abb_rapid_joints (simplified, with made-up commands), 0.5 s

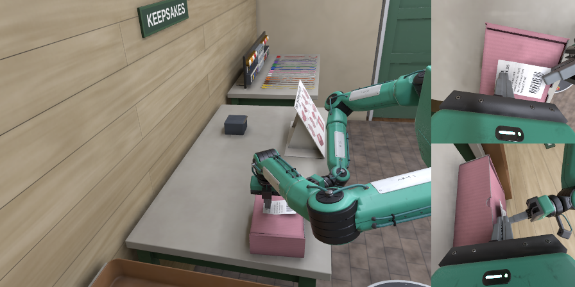R joints 59 42 -111 116 -56 -48 29, 519 -39 98, 75 65 -11, 12 4 99, 2. L joints 79 17 -95 83 85 -69 -25, 616 -20 99, 1 -20 -98, -100 1 -1, 0. Torso joints 669. Base. Camera 555 949 861, 21 -86 -46, -98 -19 -8
T_ROB_R: MoveAbsJ [58.7,42.5,-110.8,115.9,-56.0,-47.6,28.8], v10, fine, tool0;
T_ROB_R: g_MoveTo 1.6;
T_ROB_L: MoveAbsJ [78.6,17.2,-95.2,82.7,84.5,-69.2,-24.8], v10, fine, tool0;
T_ROB_L: g_MoveTo 0.0;
Set_torso [669.3];
Set_base [0.0,0.0,0.0];

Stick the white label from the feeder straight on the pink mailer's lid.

T_ROB_R: MoveAbsJ [57.7,46.7,-111.3,120.4,-58.0,-48.1,27.9], v80, fine, tool0;
T_ROB_R: g_MoveTo 14.3;
T_ROB_L: MoveAbsJ [78.9,17.8,-95.1,84.3,84.4,-69.6,-23.7], v20, fine, tool0;
T_ROB_L: g_MoveTo 0.3;
